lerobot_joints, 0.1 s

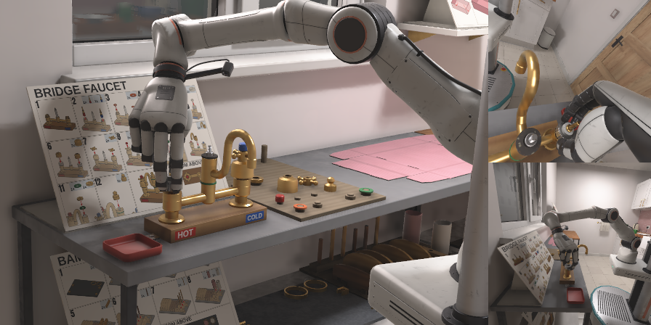R joints -34 48 54 -8 119 -161, 510 437 113, -1 1 -100, -89 45 1, 31, tips 22 38 176, 34 91 179, 9 89 178, -15 61 80, -31 60 73. Torso joints 407. Base. Camera -927 921 559, 88 -39 -26, -39 -92 4
{"j1.pos": -34.1, "j2.pos": 48.3, "j3.pos": 53.9, "j4.pos": -7.9, "j5.pos": 119.3, "j6.pos": -161.1, "grip.pos": 23, "thumb_x.pos": 21.9, "thumb_y.pos": 37.8, "thumb_z.pos": 176.3, "index_x.pos": 34.3, "index_y.pos": 90.7, "index_z.pos": 178.9, "middle_x.pos": 8.6, "middle_y.pos": 89.0, "middle_z.pos": 178.2, "ring_x.pos": -14.6, "ring_y.pos": 60.9, "ring_z.pos": 79.7, "little_x.pos": -31.4, "little_y.pos": 59.5, "little_z.pos": 72.5, "t1.pos": 406.9, "forward.pos": 0.0, "left.pos": 0.0, "turn_left.pos": 0.0}

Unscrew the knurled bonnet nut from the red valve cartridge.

{"j1.pos": -33.6, "j2.pos": 46.2, "j3.pos": 57.0, "j4.pos": -4.4, "j5.pos": 114.4, "j6.pos": -155.0, "grip.pos": 24, "thumb_x.pos": 21.7, "thumb_y.pos": 37.1, "thumb_z.pos": 176.3, "index_x.pos": 34.3, "index_y.pos": 90.9, "index_z.pos": 178.6, "middle_x.pos": 8.6, "middle_y.pos": 89.5, "middle_z.pos": 178.0, "ring_x.pos": -13.7, "ring_y.pos": 60.9, "ring_z.pos": 79.7, "little_x.pos": -32.3, "little_y.pos": 59.5, "little_z.pos": 72.5, "t1.pos": 406.9, "forward.pos": -0.2, "left.pos": 0.0, "turn_left.pos": 0.0}
